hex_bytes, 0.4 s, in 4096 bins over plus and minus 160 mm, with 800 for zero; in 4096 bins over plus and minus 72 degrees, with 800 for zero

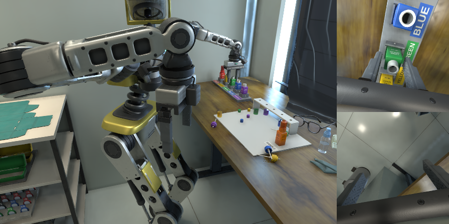R 12 282 471, 0 100 0, 38 0 92, 110. L 378 499 1446, 0 100 0, -97 0 -24, 41. Base. Camera 569, -2 44 90, 100 3 0

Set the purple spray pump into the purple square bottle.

8008008008008008000008B788F6238067E381DA0D800800800
